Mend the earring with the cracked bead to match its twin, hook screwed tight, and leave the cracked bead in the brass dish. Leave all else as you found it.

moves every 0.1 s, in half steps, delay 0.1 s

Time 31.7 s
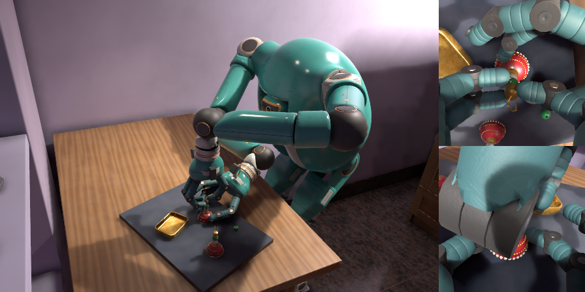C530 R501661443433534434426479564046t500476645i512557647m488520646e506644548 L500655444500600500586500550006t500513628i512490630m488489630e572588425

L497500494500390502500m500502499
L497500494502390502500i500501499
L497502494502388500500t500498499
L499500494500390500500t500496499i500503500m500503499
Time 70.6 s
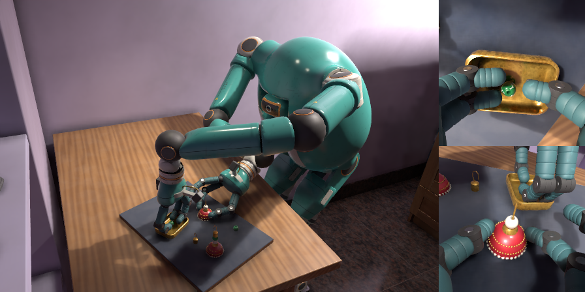C530 R501661446432534435427479565047t500474645i512557646m488520647e506646550 L479665433499600500453500411017t500519630i512486630m488483631e553594434

Lt500499500i500497501m500501500
hold
Lm500502500
L500490500
L500472500t500499500i500501500
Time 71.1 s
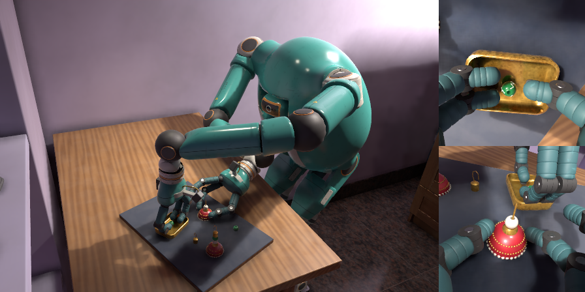C530 R501661446432534435427479565047t500474645i512557646m488520647e506646550 L480665433499600500453500412020t500519630i512482631m488482631e553594434

L510460498502506500500i500501500
L532464499502518500500
L551480499500528500500
L559492500500532500500
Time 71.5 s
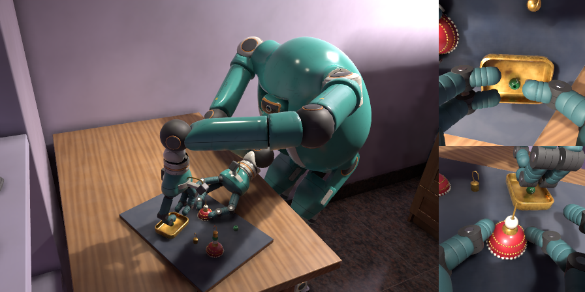C530 R501661446432534435427479565047t500474645i512557646m488520647e506646550 L484657433499600501446500416018t500518630i512483631m488482631e557590432

L563498499500534498500
L563500499500536498500
L563500499500536500500
L562502497500534500500
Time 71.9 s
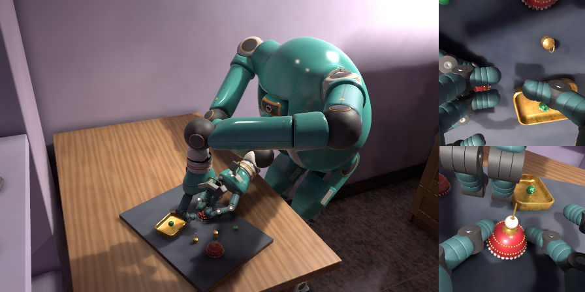C530 R501661446432534435427479565047t500474645i512557646m488520647e506646550 L498657433500600500426500433018t500518630i512483631m488482631e570588426

L562502497500534498500
L563500499502536498500
L561502500502534500500
L561508500500534500500
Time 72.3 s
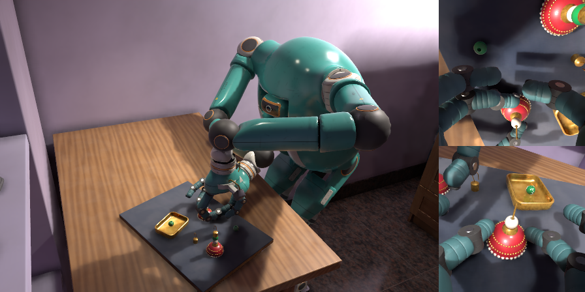C530 R501661446432534435427479565047t500474645i512557646m488520647e506646550 L511657433500600500411500455018t500518630i512483631m488482631e583586423

L551520499500528500500
L530532499500516500500
L512530500500508500500
L504514499
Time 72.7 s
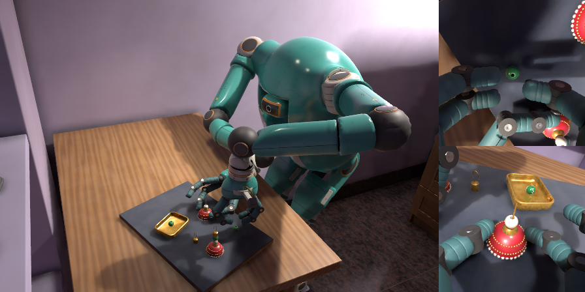C530 R501661446432534435427479565047t500474645i512557646m488520647e506646550 L521662433500600500404500471018t500518630i512483631m488482631e592586422

hold
L500500500
hold
L498502500500500498500
L496502499
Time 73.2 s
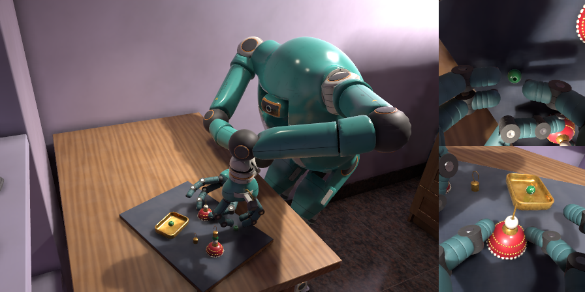C530 R501661446432534435427479565047t500474645i512557646m488520647e506646550 L521663433500600500404500472018t500518630i512483631m488482631e593586422

L494502499
L496504499
L496506499
L498508498
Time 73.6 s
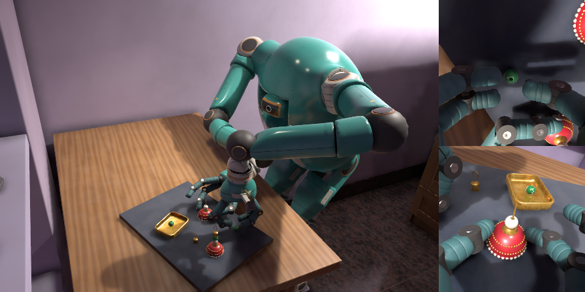C530 R501661446432534435427479565047t500474645i512557646m488520647e506646550 L520663433500600500404500472018t500518630i512483631m488482631e591587422

L500510500e496498499
L500512500e496498499
L500512500e496502499
L500512500e498504498
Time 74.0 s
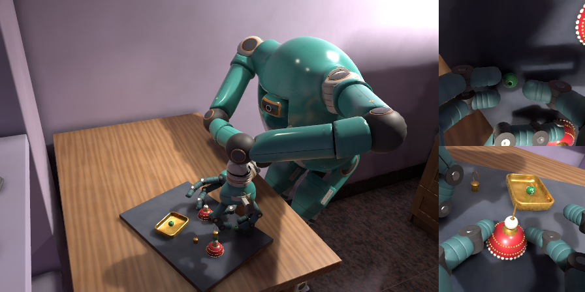C530 R501661446432534435427479565046t500475645i512557646m488519647e506646550 L520665432500600500404500472018t500518630i512483631m488482631e591587422

Rt500500501m500501499 L500508500
Rt500499502 L500506500
Rm500502499 L500506500
Rm500500499 L500506500
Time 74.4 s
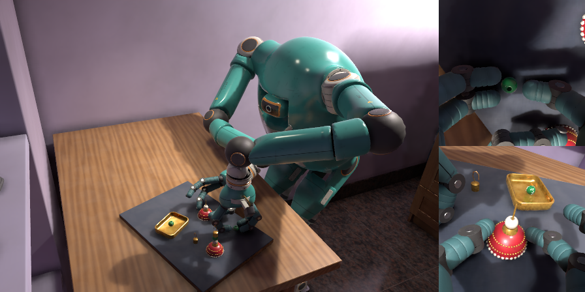C530 R501661446432534435427479565048t500474646i512557646m488521647e506646550 L520667433500600500404500472018t500518630i512483631m488482631e590588422

R500500500t500501500m500499499 L500500500t500501500
Rt500502499m500498500
Rt500503498
Rt500502498m500497501
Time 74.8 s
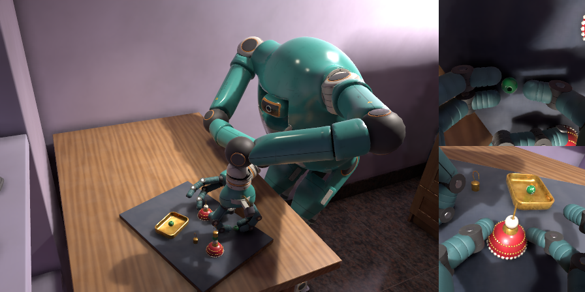C530 R501661446432534435427479565048t500474646i512557646m488521646e506646550 L520667433500600500404500472019t500518629i512483630m488482630e590588422

Rt500501498m500496501
hold
Rt500500499m500495499 Lt500495500i500505500m500505500
Rt500500501m500495498
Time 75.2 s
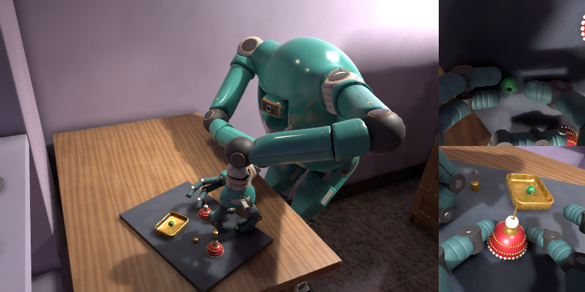C530 R501661446432534435427479565047t500475644i512557646m488520648e506646550 L520667433500600500404500472019t500519629i512483630m488482630e590588422

Rm500496498 Li500505500m500505500
Lt500497500i500504500m500505500
Lt500497500i500503500
Lt500501500i500501500m500501500
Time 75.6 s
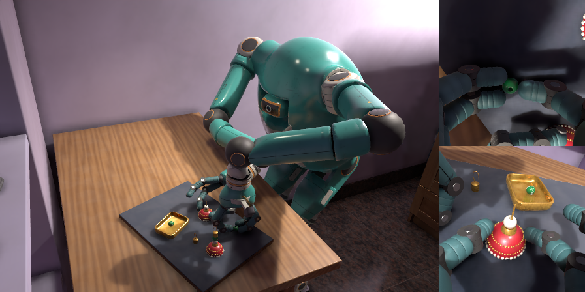C530 R501661446432534435427479565047t500473645i512557646m488519647e506646550 L520667433500600500404500472008t500514630i512488631m488488631e590588422

L500500500t500499499i500502499m500501499
Lt500498497i500503498m500502498
hold
Lt500496498i500504498m500503499
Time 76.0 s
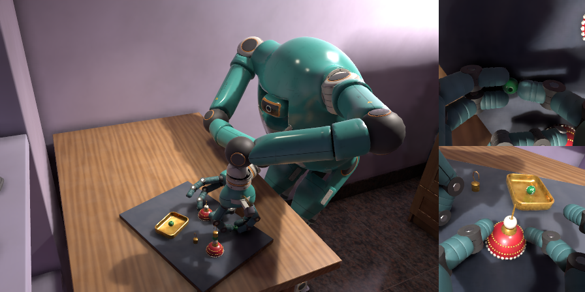C530 R501661446432534435427479565047t500473646i512557646m488519647e506646550 L520667433500600500404500472006t500513629i512490630m488490630e590588422

Lt500498500i500503499m500501500
Lm500501500
L500494500i500503499m500501500
L500482500t500498500i500504499
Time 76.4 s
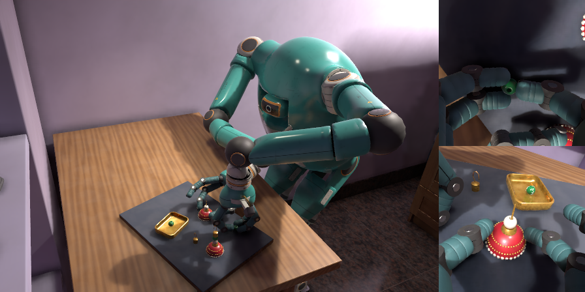C530 R501661446432534435427479565047t500473646i512557646m488519647e506646550 L520667433500600500404500472003t500512628i512490630m488492629e590588422

L498462500500498500500t500497499m500502500
L492438499
L478426500500492500500
L453434500500480500500t500498500
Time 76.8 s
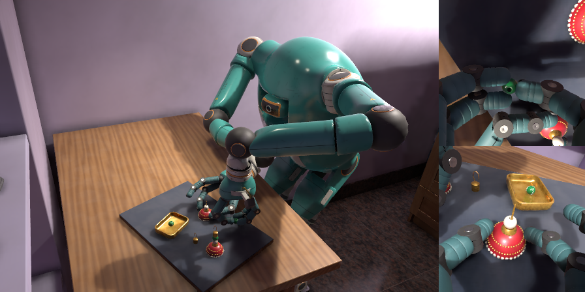C530 R501661446432534435427479565047t500473646i512557646m488519647e506646550 L519659433500600500404500471002t500511629i512491631m488493629e591585422

L435454509500470500500t500499500i500503499m500499500
L433478524500464500500
L442494542500464500500i500502499
L453502559500464500500t500499500e444496514
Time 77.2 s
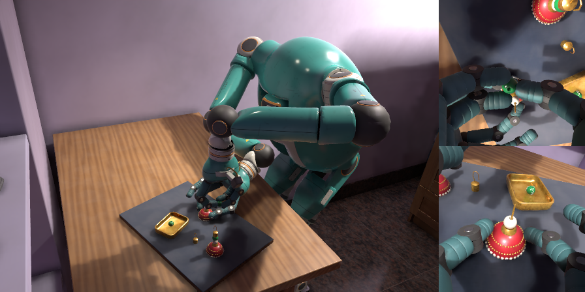C530 R501661446432534435427479565047t500473646i512557646m488519647e506646550 L507649435500600500412500452003t500512629i512491631m488493629e580584424

L465508559500468500500e456498514
L480520540500480500500t500500499m500499501
L492526522500490500500t500500499
L497516509
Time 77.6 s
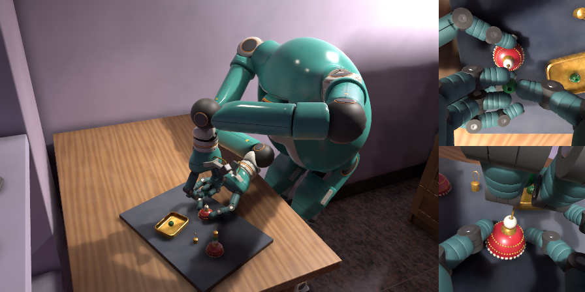C530 R501661446432534435427479565048t500473646i512557646m488519647e506646550 L499651446501600500425500434003t500512630i512491631m488493629e570585426

Lt500499500
Lt500498500
hold
L502500498
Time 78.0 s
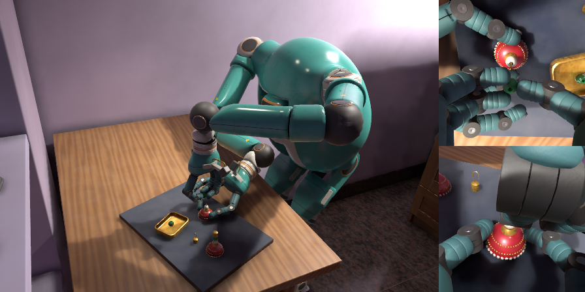C530 R501661446432534435427479565047t500473646i512557646m488519647e506646550 L499653447500600500426500433004t500512630i512491631m488492630e570585427

L505502495
L507504495500500502500t500499499
L509504492
L507504493
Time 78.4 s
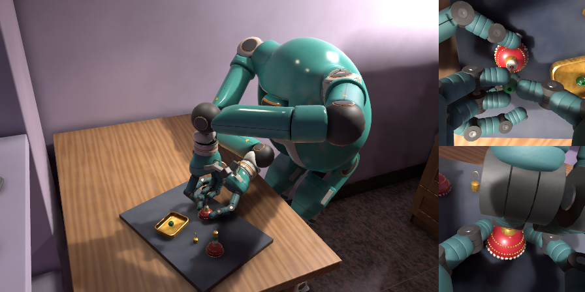C530 R501661446432534435427479565047t500473646i512557646m488519647e506646550 L500653446500600500426500433004t500512630i512491631m488492630e571585426

hold
L500504500
hold
L500504500
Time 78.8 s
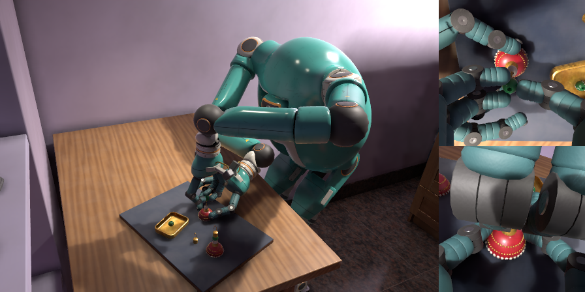C530 R501661446432534435427479565047t500473646i512557646m488519647e506646550 L500654445500600500426500433004t500512630i512491631m488492630e572586426

hold
L500502500
L500502500
L500506500
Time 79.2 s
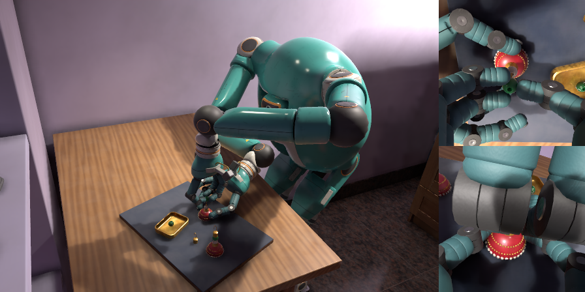C530 R501661446432534435427479565047t500473646i512557646m488519647e506646550 L500654445500600500426500433004t500512629i512491631m488492630e572586426

L500508500t500499500
L500508500
L500510500
L500510500
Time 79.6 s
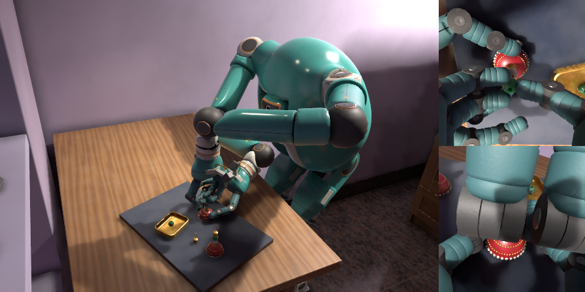C530 R501661446432534435427479565047t500473646i512557646m488519647e506646550 L500655445500600500426500433004t500512630i512491631m488492630e572586426

L500510500
L500508500
L500506500
L500504500
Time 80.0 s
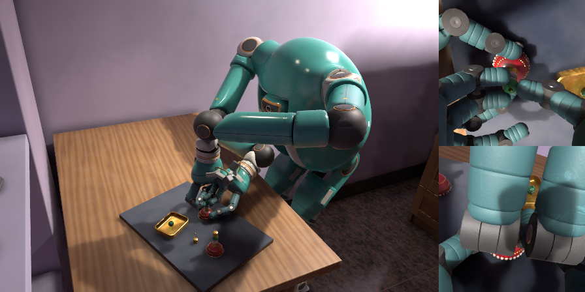C530 R501661446432534435427479565047t500473646i512557646m488519647e506646550 L500658445500600500426500433004t500512630i512491631m488492630e572587426

L500504500
L500504500
hold
R500500500 L500500500
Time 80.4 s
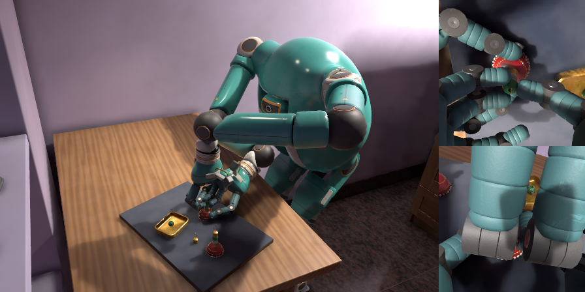C530 R501661446432534435427479565047t500473646i512557646m488519647e506646550 L500658445500600500426500433004t500512630i512491631m488492630e572588426

Li500501500
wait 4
Lt500499500
Lt500500499i500501500
Lt500502500i500498500m500498500
Lt500503500i500497500m500497500
Lt500504500i500495500m500495500
Lt500506500i500493500m500493500
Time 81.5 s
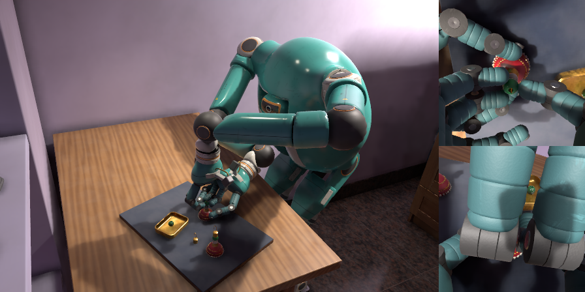C530 R501661446432534435427479565047t500473646i512557646m488519647e506646550 L500658445500600500426500433008t500515630i512489631m488490630e572588426

Lt500503500
hold
hold
hold
L500490500
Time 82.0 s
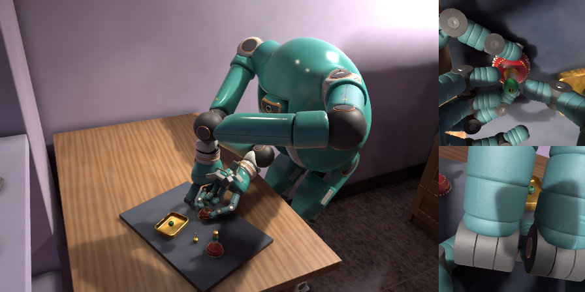C530 R501661446432534435427479565047t500473646i512557646m488519647e506646550 L500658445500600500426500433018t500519630i512483631m488484630e572588426

L500472500
L498464490500494500500
L495468470500484498500
Rm500501500 L492478451502474498500
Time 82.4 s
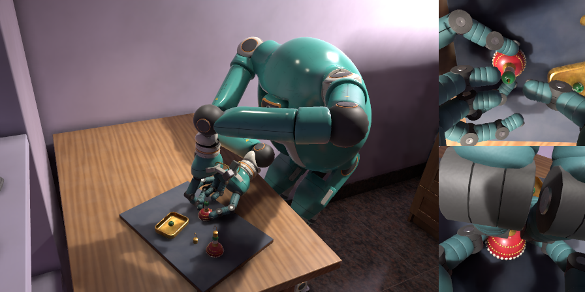C530 R501661446432534435427479565047t500473646i512557646m488519647e506646550 L500653444500600500428500430018t500518630i512482631m488484630e572586426

Rt500502500m500502500 L490490443500470500500
Rt500503500m500503500 L489500439500468500500
Rt500504499 L489502439500468500500
Rm500500499 L488510441500470500500
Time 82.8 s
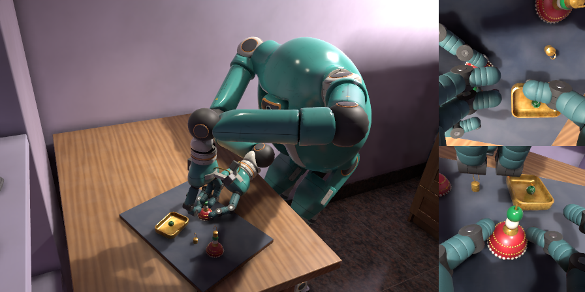C530 R501661446432534435427479565047t500475646i512557646m488521647e506646550 L498651431500600501446501416018t500518630i512482631m488484630e572586426

Rt500501499m500498500 L490526445498472500500
Rt500499500m500495500 L493536457498478500500
Rt500497501 L496538476500488500500
Rt500496501m500494499 L499530492500496500500
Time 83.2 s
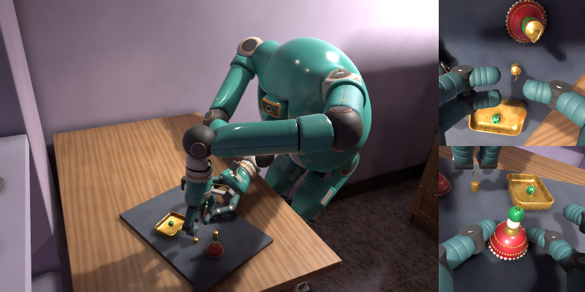C530 R501661446432534435427479565046t500475645i512557646m488521647e506646550 L496656421500600501462501407018t500518630i512482631m488484630e570588426

Rt500496501m500494499
Rt500498501
Rt500501500m500498499
Rt500504499m500501499
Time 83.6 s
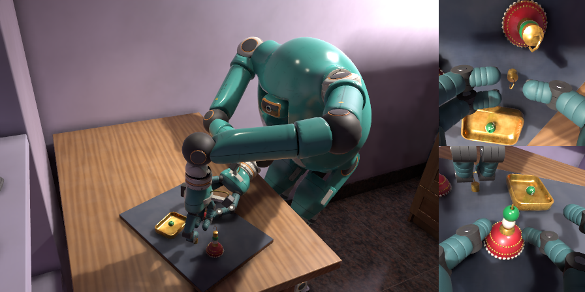C530 R501661446432534435427479565048t500471646i512557646m488517647e506646550 L496659420500600501463501407018t500518630i512482631m488484630e570590426

L500502500
L498504498
L498508498
L500510500
